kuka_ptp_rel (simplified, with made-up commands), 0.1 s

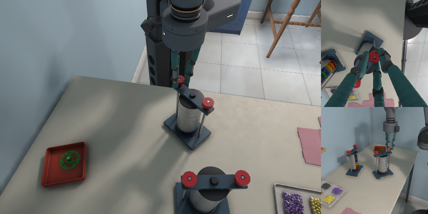R joints 53 -15 1 127 -17 61 -137, 343 -277 226, -1 0 -100, -99 12 1, 29. Torso joints 796. Base. Camera 668 -539 657, -50 30 -81, 54 84 -2

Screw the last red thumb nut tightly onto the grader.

PTP_REL {A1 -1.66, A2 2.86, A3 -0.11, A4 0.14, A5 0.16, A6 -0.05, A7 10.45}
GRIP(20.0)
